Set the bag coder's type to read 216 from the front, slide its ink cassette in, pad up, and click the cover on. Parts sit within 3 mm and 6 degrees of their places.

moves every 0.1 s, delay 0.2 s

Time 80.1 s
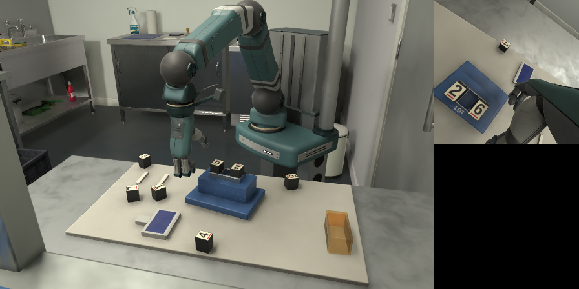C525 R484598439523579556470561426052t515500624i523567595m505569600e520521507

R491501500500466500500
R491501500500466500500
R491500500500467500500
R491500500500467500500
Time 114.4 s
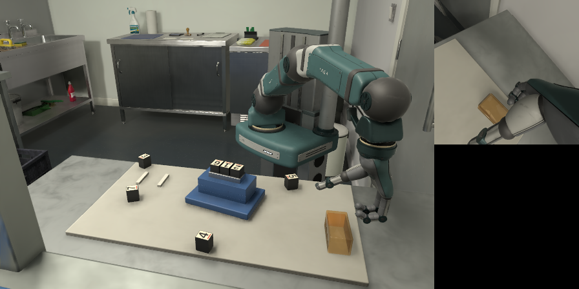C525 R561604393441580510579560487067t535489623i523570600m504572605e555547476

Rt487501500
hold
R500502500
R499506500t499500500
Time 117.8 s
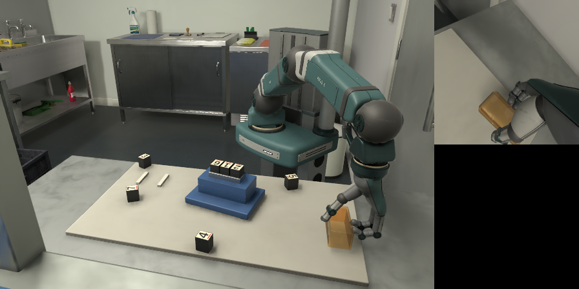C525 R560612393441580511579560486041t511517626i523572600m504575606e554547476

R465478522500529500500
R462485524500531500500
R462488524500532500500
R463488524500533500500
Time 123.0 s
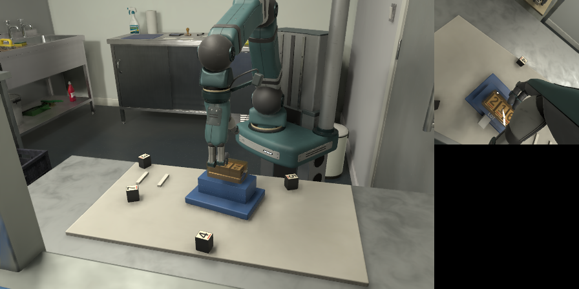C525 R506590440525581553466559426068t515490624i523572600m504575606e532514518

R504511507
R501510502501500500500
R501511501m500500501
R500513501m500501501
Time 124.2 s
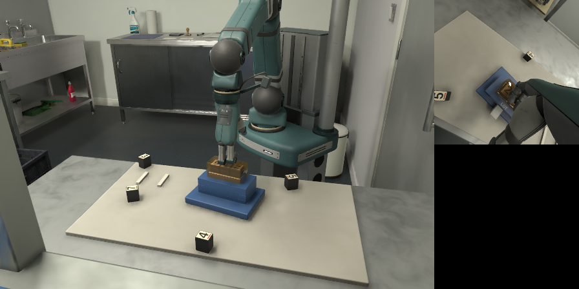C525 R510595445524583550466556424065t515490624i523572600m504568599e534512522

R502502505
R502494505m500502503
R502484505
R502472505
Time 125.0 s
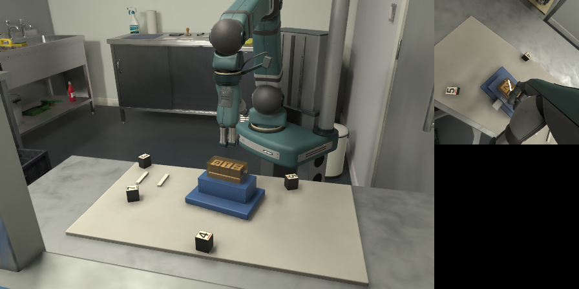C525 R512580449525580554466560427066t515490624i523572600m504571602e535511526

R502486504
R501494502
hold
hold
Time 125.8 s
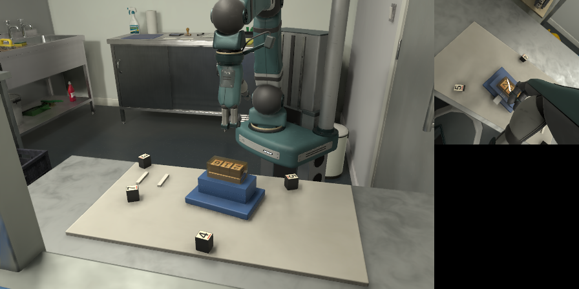C525 R512573451525580554467560427066t515490624i523572600m504571602e536510529

hold
hold
hold
hold
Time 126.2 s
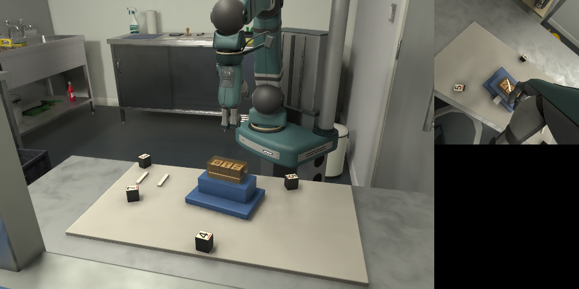C525 R512573451525580554467560427066t515490624i523572600m504571602e536510529

done
